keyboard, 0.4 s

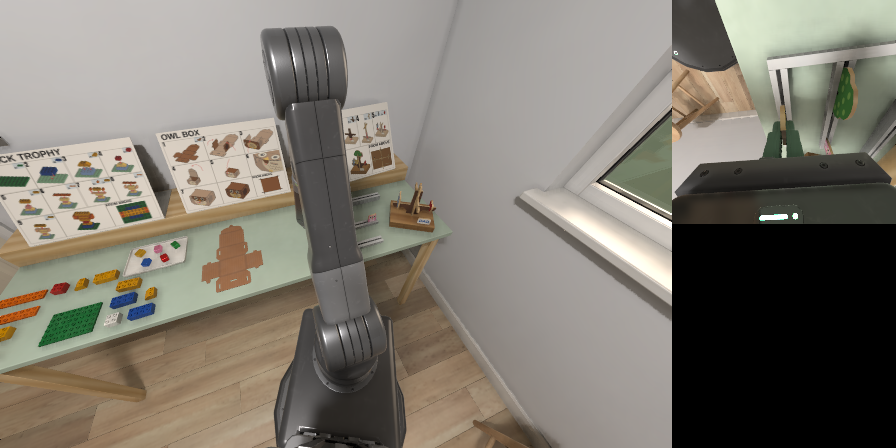R 37 627 521, 35 93 11, -30 0 95, 6. Base. Camera 711, 0 73 68, 100 0 0

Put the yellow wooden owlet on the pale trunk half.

> d71 r47 w29 e7 x6
